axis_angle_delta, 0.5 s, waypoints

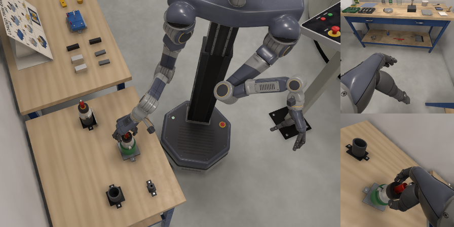R 437 -382 975, 0 0 -100, 51 -86 0, 55, tips 15 12 124, 24 81 126, 7 82 125, -10 40 66, -21 40 58. L 425 287 1153, 40 -38 -83, -56 -82 10, 96, tips 15 12 123, 21 -106 124, 4 -106 125, -13 -107 122, -28 -104 102. Base. Camera 1043 -180 2366, -48 -1 -88, -13 99 6

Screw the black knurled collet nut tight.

right position: 0.0 0.0 0.0; rotation: 0.00 0.00 1.00 45.9; gripper: 5.4; thumb: 0.0 0.0 0.0; index: 0.0 0.0 0.0; middle: 0.0 0.0 0.0; ring: 0.0 0.0 0.0; little: 0.0 0.0 0.0
left position: 0.0 -0.1 0.0; rotation: -0.45 -0.89 -0.03 0.1
base: 0.0 0.0 0.0
